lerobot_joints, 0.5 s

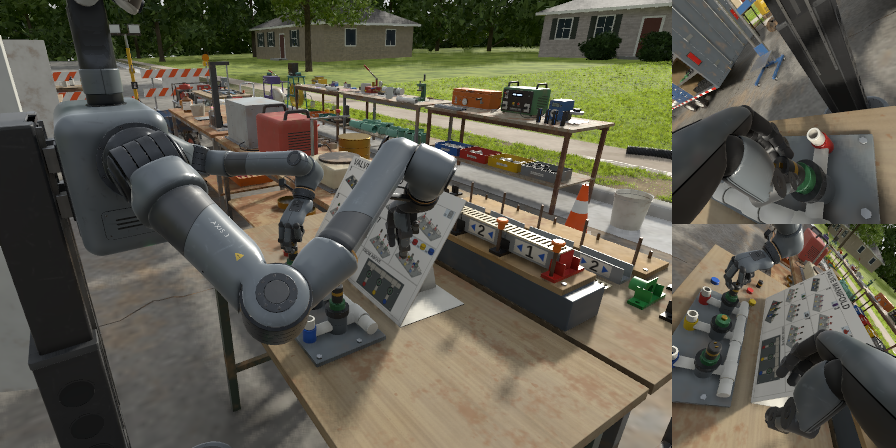R joints 17 55 1 111 87 -88 -35, 524 -299 276, 0 0 -100, 42 91 0, 37, tips 16 20 123, 26 74 124, 6 74 125, -13 40 66. L joints 43 42 -48 100 97 -93 -85, 453 84 139, 1 -1 -100, 80 60 0, 18, tips 18 -32 123, 25 -64 124, 6 -68 124, -13 -42 57. Torso joints 769. Base. Camera -14 -903 665, 49 78 -39, 85 -53 0
{"right_j1.pos": 16.8, "right_j2.pos": 55.5, "right_j3.pos": 0.9, "right_j4.pos": 111.0, "right_j5.pos": 86.8, "right_j6.pos": -88.2, "right_j7.pos": -35.3, "right_grip.pos": 39, "right_thumb_x.pos": 16.4, "right_thumb_y.pos": 19.9, "right_thumb_z.pos": 123.4, "right_index_x.pos": 26.0, "right_index_y.pos": 73.6, "right_index_z.pos": 124.3, "right_middle_x.pos": 5.6, "right_middle_y.pos": 74.0, "right_middle_z.pos": 124.8, "right_ring_x.pos": -13.1, "right_ring_y.pos": 40.3, "right_ring_z.pos": 66.4, "left_j1.pos": 42.9, "left_j2.pos": 41.9, "left_j3.pos": -48.3, "left_j4.pos": 100.3, "left_j5.pos": 96.7, "left_j6.pos": -93.2, "left_j7.pos": -85.5, "left_grip.pos": 18, "left_thumb_x.pos": 17.7, "left_thumb_y.pos": -32.0, "left_thumb_z.pos": 122.8, "left_index_x.pos": 25.1, "left_index_y.pos": -64.1, "left_index_z.pos": 124.0, "left_middle_x.pos": 5.6, "left_middle_y.pos": -68.3, "left_middle_z.pos": 124.0, "left_ring_x.pos": -13.5, "left_ring_y.pos": -42.2, "left_ring_z.pos": 56.6, "t1.pos": 768.8, "forward.pos": 0.0, "left.pos": 0.0, "turn_left.pos": 0.0}

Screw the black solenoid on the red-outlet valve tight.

{"right_j1.pos": 16.9, "right_j2.pos": 55.4, "right_j3.pos": 0.9, "right_j4.pos": 110.9, "right_j5.pos": 86.8, "right_j6.pos": -88.2, "right_j7.pos": -35.4, "right_grip.pos": 39, "right_thumb_x.pos": 15.6, "right_thumb_y.pos": 19.8, "right_thumb_z.pos": 123.3, "right_index_x.pos": 26.0, "right_index_y.pos": 74.0, "right_index_z.pos": 125.1, "right_middle_x.pos": 5.6, "right_middle_y.pos": 73.9, "right_middle_z.pos": 124.8, "right_ring_x.pos": -13.2, "right_ring_y.pos": 40.6, "right_ring_z.pos": 66.4, "left_j1.pos": 45.7, "left_j2.pos": 39.7, "left_j3.pos": -49.9, "left_j4.pos": 97.2, "left_j5.pos": 97.3, "left_j6.pos": -97.8, "left_j7.pos": -92.1, "left_grip.pos": 4, "left_thumb_x.pos": 17.6, "left_thumb_y.pos": -39.1, "left_thumb_z.pos": 120.7, "left_index_x.pos": 25.1, "left_index_y.pos": -60.1, "left_index_z.pos": 123.0, "left_middle_x.pos": 5.6, "left_middle_y.pos": -64.4, "left_middle_z.pos": 123.0, "left_ring_x.pos": -13.3, "left_ring_y.pos": -41.6, "left_ring_z.pos": 56.9, "t1.pos": 769.0, "forward.pos": 0.0, "left.pos": 0.0, "turn_left.pos": 0.0}
